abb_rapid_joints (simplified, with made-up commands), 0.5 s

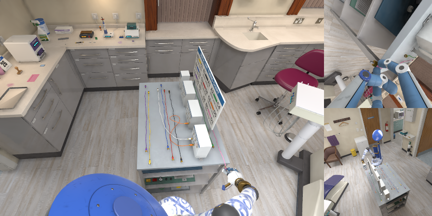R joints 61 16 29 120 55 44 -113, 507 -108 909, 56 44 -71, 54 45 71, 16, tips 0 28 103, 10 2 146, -10 2 146. Torso joints 410. Base. Camera -52 63 1968, 55 35 -75, 55 -84 2
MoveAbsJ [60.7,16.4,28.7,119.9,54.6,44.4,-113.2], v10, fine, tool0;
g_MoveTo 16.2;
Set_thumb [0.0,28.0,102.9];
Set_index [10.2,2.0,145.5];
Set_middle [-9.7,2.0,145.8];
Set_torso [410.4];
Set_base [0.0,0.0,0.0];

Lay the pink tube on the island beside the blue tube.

MoveAbsJ [61.0,16.3,28.5,120.0,54.4,44.7,-113.4], v10, fine, tool0;
g_MoveTo 25.1;
Set_thumb [0.0,28.1,101.8];
Set_index [20.3,7.9,144.5];
Set_middle [-19.6,8.0,144.8];
Set_base [0.1,-0.1,0.0];
